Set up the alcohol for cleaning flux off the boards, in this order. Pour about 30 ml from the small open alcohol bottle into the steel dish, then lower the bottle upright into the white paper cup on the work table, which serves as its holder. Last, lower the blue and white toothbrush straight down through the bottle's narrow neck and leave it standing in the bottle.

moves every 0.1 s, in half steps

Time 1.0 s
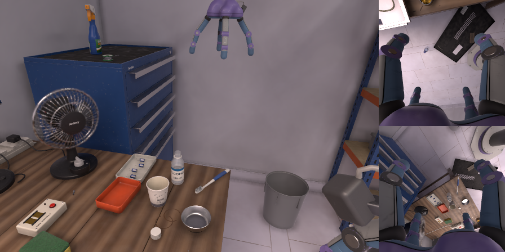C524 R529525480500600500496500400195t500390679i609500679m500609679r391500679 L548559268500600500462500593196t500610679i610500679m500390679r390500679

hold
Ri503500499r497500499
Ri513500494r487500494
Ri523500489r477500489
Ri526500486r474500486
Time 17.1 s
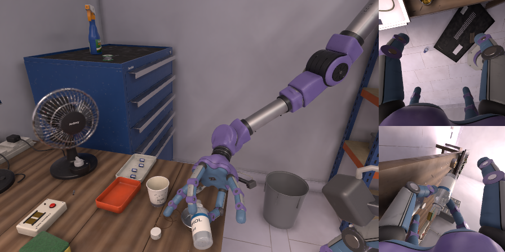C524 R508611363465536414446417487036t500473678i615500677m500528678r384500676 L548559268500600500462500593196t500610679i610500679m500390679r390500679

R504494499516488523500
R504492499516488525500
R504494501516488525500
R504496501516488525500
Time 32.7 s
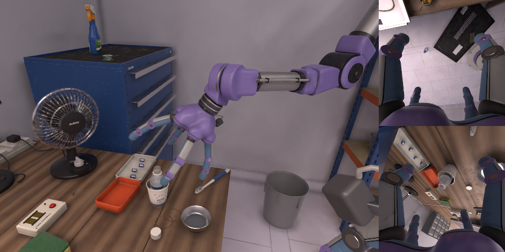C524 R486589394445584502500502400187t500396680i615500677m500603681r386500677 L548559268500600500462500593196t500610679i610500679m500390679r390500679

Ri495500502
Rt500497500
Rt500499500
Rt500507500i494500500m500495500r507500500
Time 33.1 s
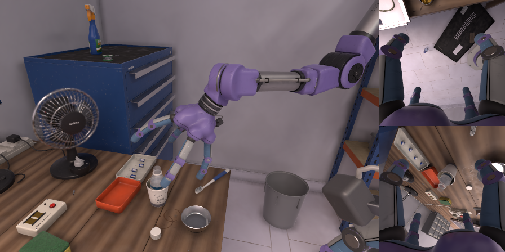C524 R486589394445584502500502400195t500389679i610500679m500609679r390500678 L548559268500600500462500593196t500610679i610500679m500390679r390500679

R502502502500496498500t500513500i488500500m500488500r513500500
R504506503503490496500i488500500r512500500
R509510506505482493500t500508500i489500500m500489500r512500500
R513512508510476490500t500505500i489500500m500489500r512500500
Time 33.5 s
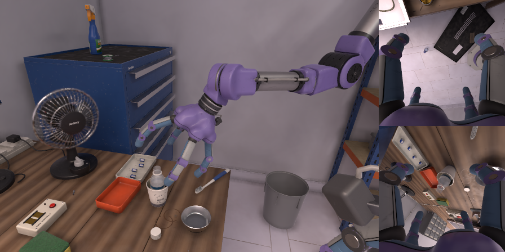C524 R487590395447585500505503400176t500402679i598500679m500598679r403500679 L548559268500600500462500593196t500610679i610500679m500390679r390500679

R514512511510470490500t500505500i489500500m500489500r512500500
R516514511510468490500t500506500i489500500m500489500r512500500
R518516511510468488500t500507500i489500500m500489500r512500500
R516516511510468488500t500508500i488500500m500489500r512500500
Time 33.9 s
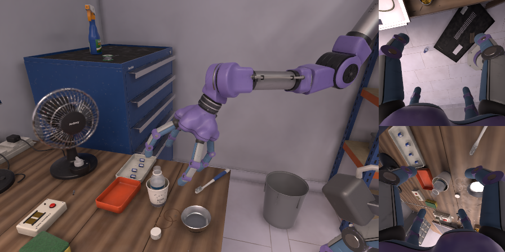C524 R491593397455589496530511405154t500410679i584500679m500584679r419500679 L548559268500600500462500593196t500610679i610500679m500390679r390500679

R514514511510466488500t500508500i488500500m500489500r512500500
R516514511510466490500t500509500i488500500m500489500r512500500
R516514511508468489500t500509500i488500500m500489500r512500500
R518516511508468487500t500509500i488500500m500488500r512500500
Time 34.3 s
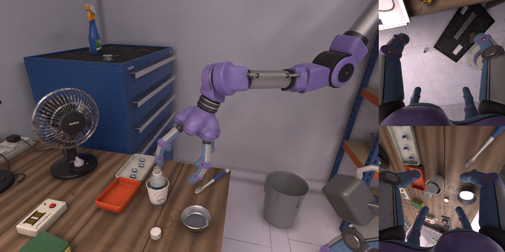C524 R495597399463593492553514416130t500421679i570500679m500571679r433500679 L548559268500600500462500593196t500610679i610500679m500390679r390500679

R516514511510468488500t500509500i488500500m500488500r512500500
R519516509510466490500t500509500i488500500m500488500r512500500
R516514511508466489500t500511500i488500500m500487500r512500500
R516516513508468489500t500512500i488500500m500487500r512500500
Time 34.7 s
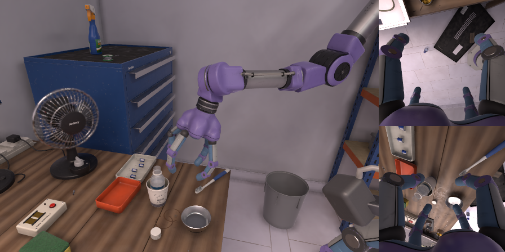C524 R499600401473596491573514433105t500432679i556500679m500557679r447500679 L548559268500600500462500593196t500610679i610500679m500390679r390500679

R516514513510468490500t500512500i488500500m500487500r512500500
R518514511510468490500t500513500i487500500m500487500r512500500
R516514511508466489500t500513500i487500500m500487500r512500500
R518516511508466487500t500513500i487500500m500487500r512500500
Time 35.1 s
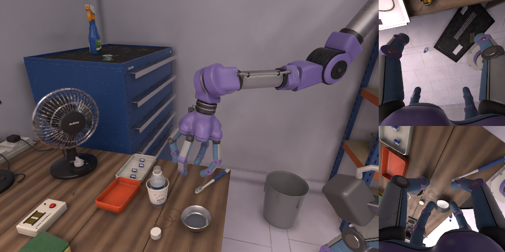C524 R503603404482598492588512453074t500448679i541500679m500541679r460500679 L548559268500600500462500593196t500610679i610500679m500390679r390500679

R518514511508466489500t500513500i489500500m500488500r505500500
R518514511508468489500t500514499i494500499m500493499r506500499
R516514511508468489500t500514499i496500499m500496499r504500500
R516516511508468489500t500503499i494500498m500494498r506500499
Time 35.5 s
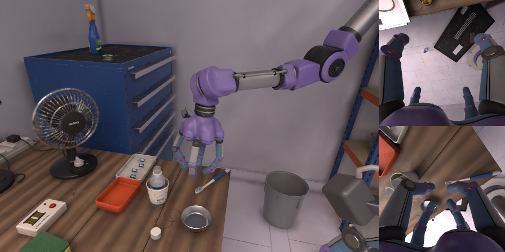C524 R507606407492600495597507477046t500465679i531500679m500531679r468500679 L548559268500600500462500593196t500610679i610500679m500390679r390500679

R516518511508468489500t500505497i488500495m500488495r513500495
R516522511508470489500t500502499i498500499m500497499r503500499
R511530508505478493500t500508498i494500497m500493497r508500497
R509538506503486494500t500512496i490500494m500489494r511500494
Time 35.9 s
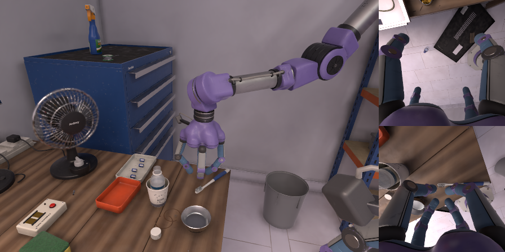C524 R510611409499600499600501498034t500470677i525500676m500524676r476500676 L548559268500600500462500593196t500610679i610500679m500390679r390500679

R506536503t500500502i505500503m500506503r494500503
R502528500500498500500t500498501i501500501m500503501r497500501
R500516500t500494504i511500506m500512506r488500506
Rm500506502r494500502
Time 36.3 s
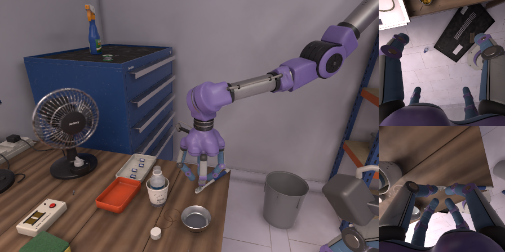C524 R511617409501600500600500501033t500472678i525500677m500525677r475500677 L548559268500600500462500593196t500610679i610500679m500390679r390500679

hold
hold
R500508500
R500518500
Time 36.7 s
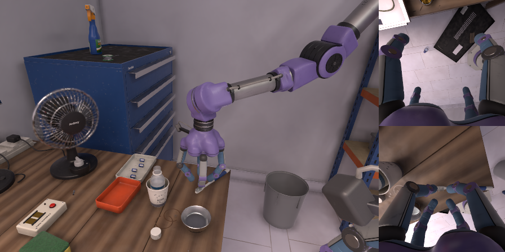C524 R511618409500600500600500501039t500470679i530500679m500529679r470500679 L548559268500600500462500593196t500610679i610500679m500390679r390500679

R502526500
R502530500
R500530500
R500526502
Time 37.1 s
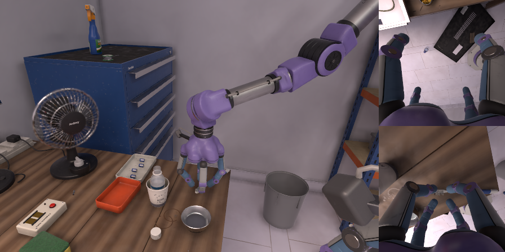C524 R511624409500600500600500501039t500470679i530500679m500529679r470500679 L548559268500600500462500593196t500610679i610500679m500390679r390500679

R500518500
R500512500
hold
hold
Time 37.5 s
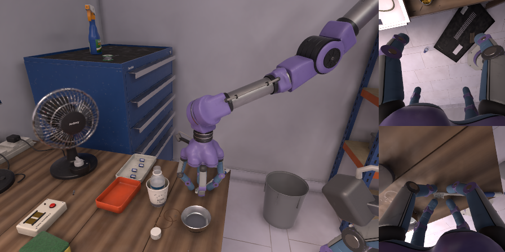C524 R511627410500600500600500501039t500470679i530500679m500529679r470500679 L548559268500600500462500593196t500610679i610500679m500390679r390500679

hold
Rt500506500i495500500m500496500r504500500
hold
Rt500506500i494500500m500496500r505500500
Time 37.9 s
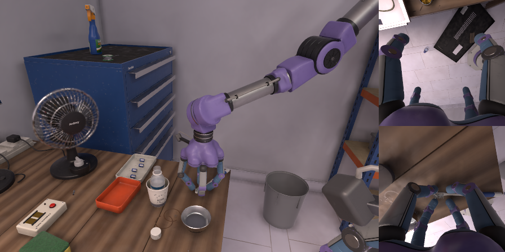C524 R511627410500600500600500501033t500474679i527500679m500527679r473500679 L548559268500600500462500593196t500610679i610500679m500390679r390500679

Rt500506500i494500500m500495500r505500500
Rt500506500i494500500m500495500r505500500
Rt500506500i494500500m500495500r505500500
Rt500506500i494500500m500495500r505500500
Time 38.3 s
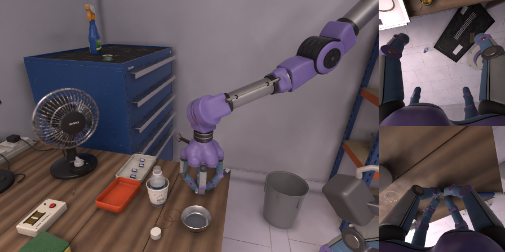C524 R511627410500600500600500501021t500481679i520500679m500522679r478500679 L548559268500600500462500593196t500610679i610500679m500390679r390500679

Rt500506500i494500500m500495500r505500500
Rt500500499i494500499m500495500r500499500
Ri493500499m500495500r499499499
Rt500501499i498500499m500499499r503499499
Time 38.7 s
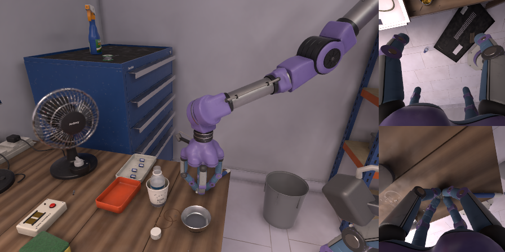C524 R511627410500600500600500501015t500483680i515500680m500518680r479501680 L548559268500600500462500593196t500610679i610500679m500390679r390500679

Rt500509497i494500496m500494496r510500496
Rt500513494i489500493m500488492r517500492
Rt500513494i486500492m500484491r518499491
Rr518498490
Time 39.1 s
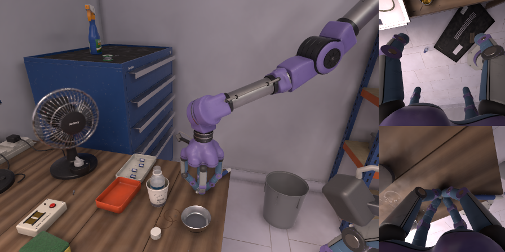C524 R511627410500600500600500501011t500487678i512500678m500517678r481503679 L548559268500600500462500593196t500610679i610500679m500390679r390500679

Rm500484491
Rt500511494i487501492r517496490
hold
Rr518495490
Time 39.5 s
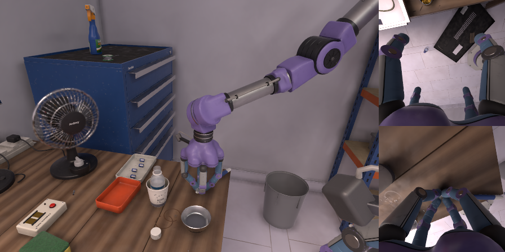C524 R511627410500600500600500501010t500487679i512499678m499516678r482503679 L548559268500600500462500593196t500610679i610500679m500390679r390500679

Rm501483490
Rt500512493i487502492
hold
R500498500
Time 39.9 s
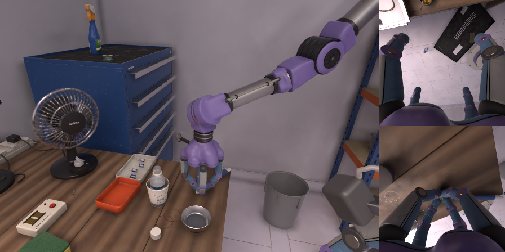C524 R511627410500600500600500501010t500487679i512500678m499516678r482503679 L548559268500600500462500593196t500610679i610500679m500390679r390500679

R500492500
R498480500
R496470499500500502500r518494489
R490464498498502510500
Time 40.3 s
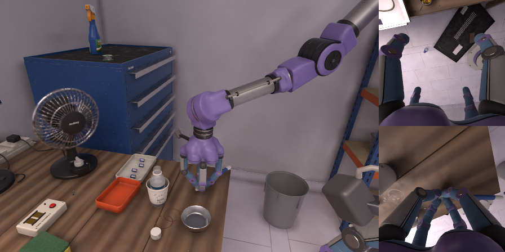C524 R510623409499600500600501501010t500487679i512500677m499516678r482503679 L548559268500600500462500593196t500610679i610500679m500390679r390500679

R484462497497504518500
R477462494493506525500
R475464493490508531500t499512494i487503493r518493490
R475466493490510535500
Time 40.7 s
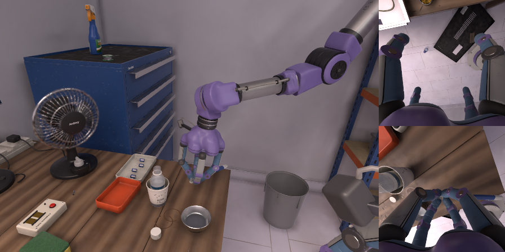C524 R505615408482598496598517496010t500487679i512500678m499516678r482503678 L548559268500600500462500593196t500610679i610500679m500390679r390500679

R475466493489510537500
R475466493489508537500
R477466494489508537500t499512493r519493489
R479466494487508536500
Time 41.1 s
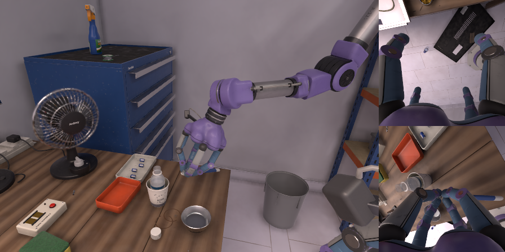C524 R499607407457590490590542488010t500487679i511500678m499516678r482502679 L548559268500600500462500593196t500610679i610500679m500390679r390500679

R480466496487510536500
R482466499487510536500
R482466497487508536500t499512493i488504493m502483490r519492490
R482468497487508536500t499512493
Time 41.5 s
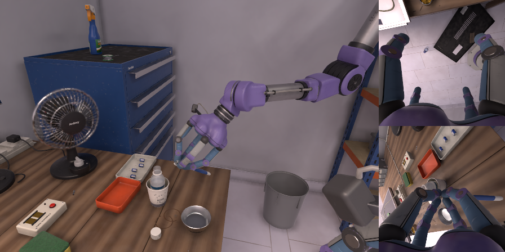C524 R494599406435575486576561477010t500487679i511500678m499516678r482502679 L548559268500600500462500593196t500610679i610500679m500390679r390500679

R482466499487508536500t499512493
R484464499485506536500t499512493r519492489
R484464501485506538500t498512493
R484462501485504538500t498512493r519491489
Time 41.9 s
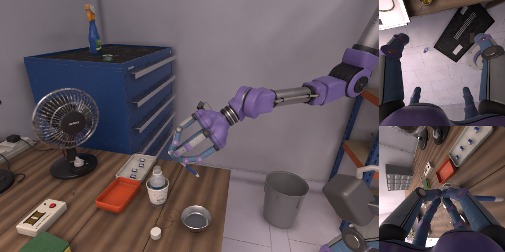C524 R490591406417554483556576466010t500487679i511500678m499516678r482502679 L548559268500600500462500593196t500610679i610500679m500390679r390500679

R484460501483502536500t498512493
R483456503483498536500t498512493i488504493
R484454501482494533500t498512493
R486454498483490529500t498512493
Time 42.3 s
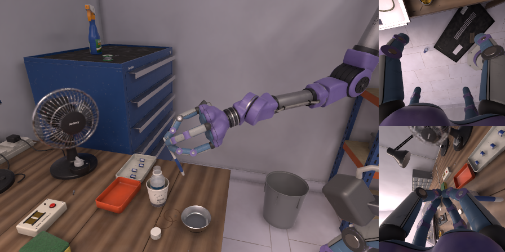C524 R486581405407529477537582457010t500487679i511500678m499516678r481502679 L548559268500600500462500593196t500610679i610500679m500390679r390500679

R486456499485488526500t498512493
R486460501488488520500t498512493m503483490r519491488
R490468500489490514500t498512493
R494478499492492509500t498512493i489505493
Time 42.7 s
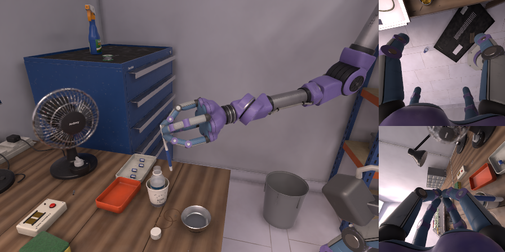C524 R484572405407513467529583452010t500487679i512500678m499516678r482502679 L548559268500600500462500593196t500610679i610500679m500390679r390500679

R496486497495492505500t498512493
R494486497497492504500t498512493
R494484497497492504500t498512493
R494482497497492504500t498512493
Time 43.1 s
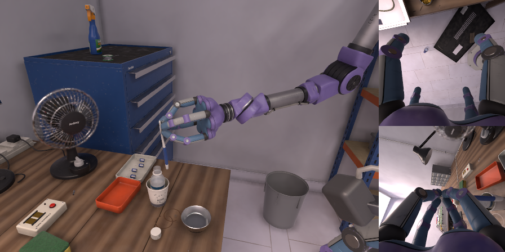C524 R483569404408508462528582451010t500487679i512500678m499516678r482502679 L548559268500600500462500593196t500610679i610500679m500390679r390500679

R496484499495492503500t498512493
R496482499495492503500t498512493
R491468494491484504500t498512493r519490489
R486452487487476504500t498512493
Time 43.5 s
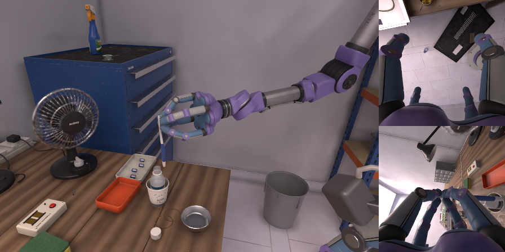C524 R482564403411504455530581449010t500487679i512500678m499516678r482502679 L548559268500600500462500593196t500610679i610500679m500390679r390500679

R485446483486472501500t497512493i489505494
R487448479485470495500t497512493
R489460482487472494500t497512493r520490488
R490478486491480492500t497512493
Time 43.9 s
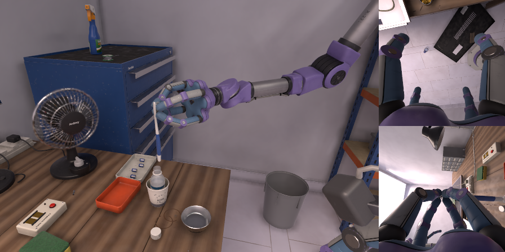C524 R479553398422500437542575448010t500487679i512500678m499516678r482502679 L548559268500600500462500593196t500610679i610500679m500390679r390500679

R496496491495488495500t497512493
R498506498t497512493m504482490
R500508500t497512493
Rt497512493
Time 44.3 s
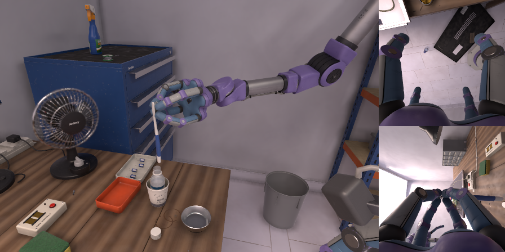C524 R479554397425500433546573449010t500487679i512500678m499516678r482502679 L548559268500600500462500593196t500610679i610500679m500390679r390500679

Rt497512493
Rt497512493i490505494m504483489
Rt497512493
R498502500t497512493
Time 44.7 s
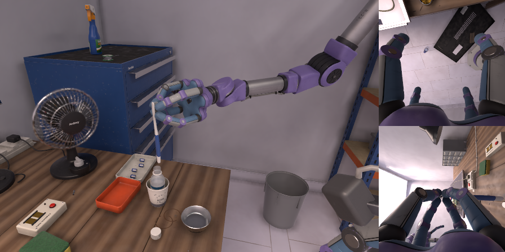C524 R479554397425500433546573449010t500487679i512500678m499516678r482502679 L548559268500600500462500593196t500610679i610500679m500390679r390500679

R494502499t497512493
R492504497500498498500t497512493i490506494
R492508497t497512493
R494514499t497512493
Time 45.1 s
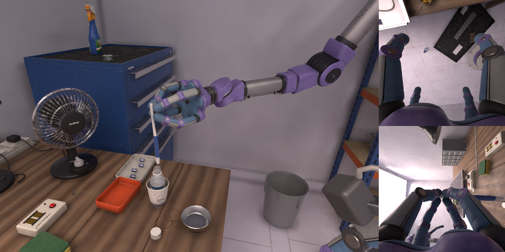C524 R477555396426501433547572449010t500487679i512500678m499516678r482502679 L548559268500600500462500593196t500610679i610500679m500390679r390500679

R498518500t497512492
R500518500t497512493
R500522500t497512493
R500528500t497512493
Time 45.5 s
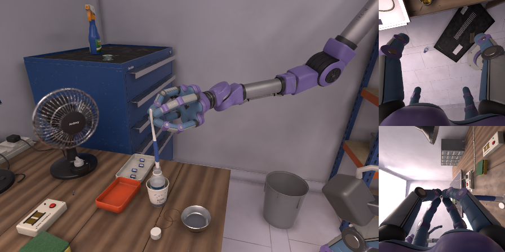C524 R477559396426501433547572449010t500487679i512500678m499516678r482502679 L548559268500600500462500593196t500610679i610500679m500390679r390500679

R500538500t497512493r520490488
R500548500t497512493
R500554500t497512493
R500556500t497512493
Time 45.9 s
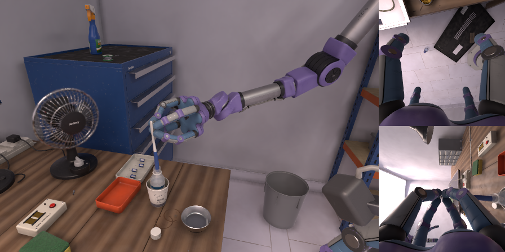C524 R477568396426501433547572449010t500487679i512500678m499516678r482502679 L548559268500600500462500593196t500610679i610500679m500390679r390500679

R500556500t497512493
R500560500t497512493
R500562500t497513493
R500552500t497513493i490505495
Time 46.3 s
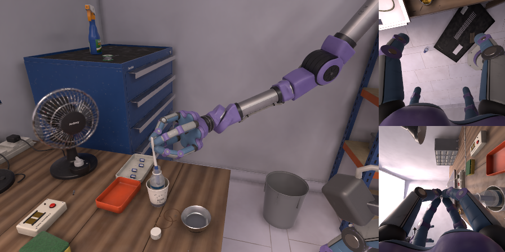C524 R477580396426501433547572449010t500486679i512501678m499516678r482501679 L548559268500600500462500593196t500610679i610500679m500390679r390500679

R500538500t497512493
R500526500t497513493
R500516500t497513493
R500508500t497513493
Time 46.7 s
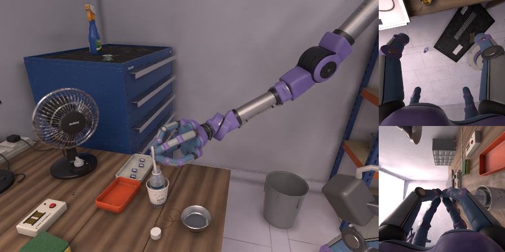C524 R477587396426501433547572449010t500486679i512500678m500516678r482501679 L548559268500600500462500593196t500610679i610500679m500390679r390500679

Rt497513493
Rt497513493
Rt497513493m505483490
Rt497512493i491504495m504484491r520493488
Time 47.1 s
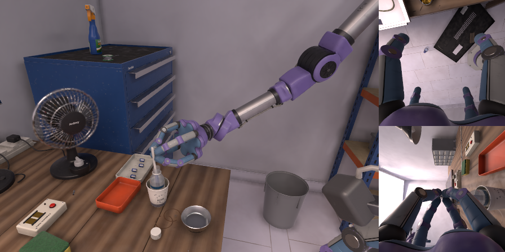C524 R477587396426501433547572449010t500486679i512500678m500516678r482501679 L548559268500600500462500593196t500610679i610500679m500390679r390500679

Rt499506497i496502498m502492496r509496495
Rt500499500i501500500m500501500r499500500
Rt500497500i502500500m500502500r498500500
Rt500496500i504500500m500505500r496499500
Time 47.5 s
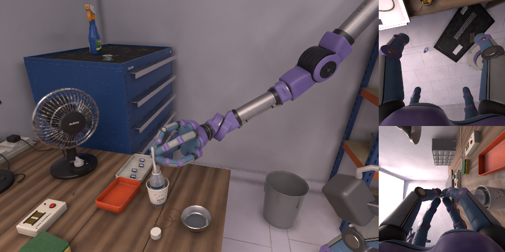C524 R477587396426501433547572449013t500485679i513500678m499517678r480502679 L548559268500600500462500593196t500610679i610500679m500390679r390500679

Rt500488499i514500500m500513500r489498499
Rt500484500i515500500r486498499
Rt500489500i512500501m501508501r491499500
Rt500496500r499499501
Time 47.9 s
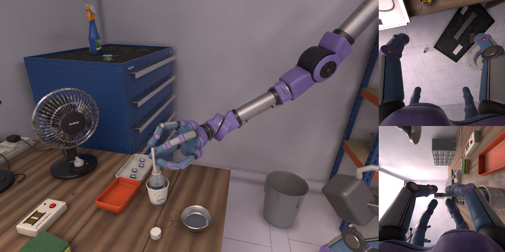C524 R477587396426501433547572449038t500470679i526500678m499528678r468500678 L548559268500600500462500593196t500610679i610500679m500390679r390500679

Rt500501500
Rt500499500i503500500m500502500r501500500
R504500503t500496500i506500500m500505500r497500500
R509500508t500498500i502500500m500501500r499500500
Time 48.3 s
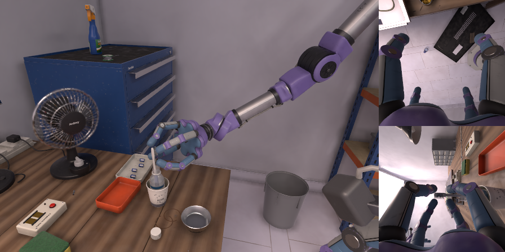C524 R477587397426501433547572449041t500469679i530500679m500530679r469500679 L548559268500600500462500593196t500610679i610500679m500390679r390500679

R519496520t500489500i512500500m500512500r489500500
R531492532500502500500t500483500i518500500m500518500r482500500
R543482542t500484500
R552472548
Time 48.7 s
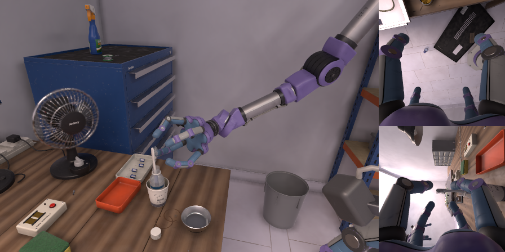C524 R483585403425502433547572449072t500453679i545500679m500545679r455500679 L548559268500600500462500593196t500610679i610500679m500390679r390500679

R558464551
R560460551
R552464540
R536474525
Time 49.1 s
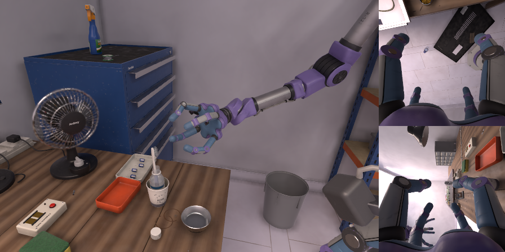C524 R495577413425502434547572449079t500451679i550500679m500549679r450500679 L548559268500600500462500593196t500610679i610500679m500390679r390500679

R520486514
R507494505500498502500
hold
hold
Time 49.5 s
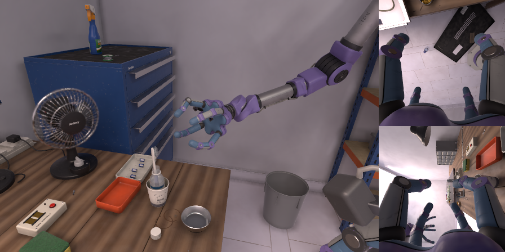C524 R498575415426501433547573450079t500450679i550500679m500549679r450500679 L548559268500600500462500593196t500610679i610500679m500390679r390500679

hold
hold
hold
hold
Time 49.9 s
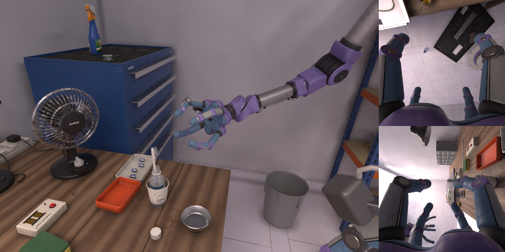C524 R498575415426501433547573450079t500450679i550500679m500549679r450500679 L548559268500600500462500593196t500610679i610500679m500390679r390500679

hold
hold
hold
hold
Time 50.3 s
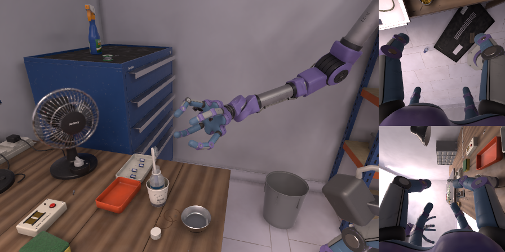C524 R498575415426501433547573450079t500450679i550500679m500549679r450500679 L548559268500600500462500593196t500610679i610500679m500390679r390500679

hold
hold
hold
hold
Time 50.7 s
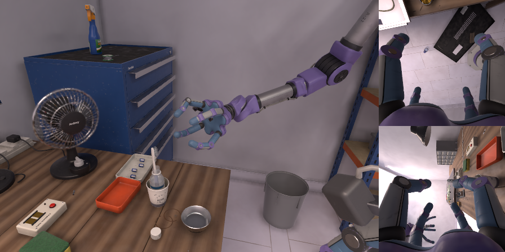C524 R498575415426501433547573450079t500450679i550500679m500549679r450500679 L548559268500600500462500593196t500610679i610500679m500390679r390500679

done
